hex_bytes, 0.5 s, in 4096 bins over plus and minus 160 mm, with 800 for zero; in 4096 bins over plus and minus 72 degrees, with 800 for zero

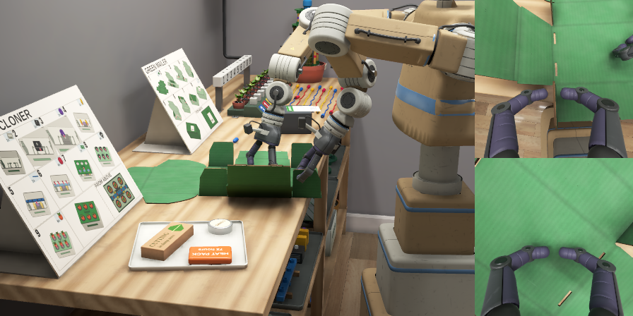R 53 608 1806, -26 95 -17, -55 0 84, 13, tips 0 -15 128, 0 15 129. L 149 555 1626, -56 83 4, 7 0 100, 18, tips 0 18 130, 0 -17 131. Base. Camera 1409, 0 29 96, 100 0 0

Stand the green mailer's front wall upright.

800800800800800800DCA8007F7810800803811800800800800800800F958007BD80180085D801800800800
